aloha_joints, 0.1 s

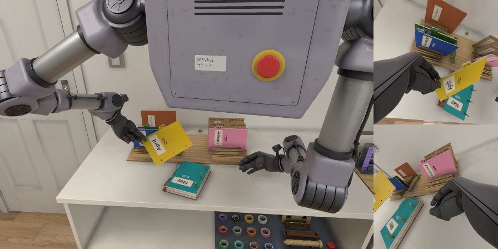R joints -12 -5 93 59 -59 -6, 353 -32 82, -19 86 -47, 98 13 -15, 4, tips 15 37 125, 21 57 125, 5 57 125, -12 57 122, -30 58 110. L joints -35 58 114 70 -41 66, 320 365 174, -5 -82 -58, -68 -40 62, 0, tips 15 -42 124, 21 -55 125, 5 -53 125, -12 -42 56, -28 -40 51. Torso joints 713. Base. Camera -479 -27 690, 86 23 -46, 25 -97 -2
[-0.604, 1.017, 1.992, 1.220, -0.724, 1.158, 0.00, 0.015, -0.042, 0.124, 0.021, -0.055, 0.125, 0.005, -0.053, 0.125, -0.012, -0.042, 0.056, -0.028, -0.040, 0.051, -0.216, -0.084, 1.617, 1.024, -1.038, -0.102, 0.05, 0.015, 0.037, 0.125, 0.021, 0.057, 0.125, 0.005, 0.057, 0.125, -0.012, 0.057, 0.122, -0.030, 0.058, 0.110, 0.713, 0.000, 0.000, 0.000]

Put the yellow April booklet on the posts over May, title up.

[-0.621, 0.957, 2.009, 1.244, -0.761, 1.244, 0.00, 0.020, -0.077, 0.105, 0.020, -0.036, 0.116, 0.005, -0.034, 0.115, -0.012, -0.042, 0.056, -0.027, -0.040, 0.051, -0.216, -0.084, 1.617, 1.025, -1.037, -0.102, 0.05, 0.015, 0.037, 0.125, 0.021, 0.057, 0.125, 0.005, 0.056, 0.125, -0.012, 0.057, 0.122, -0.031, 0.058, 0.110, 0.713, 0.000, 0.000, 0.000]
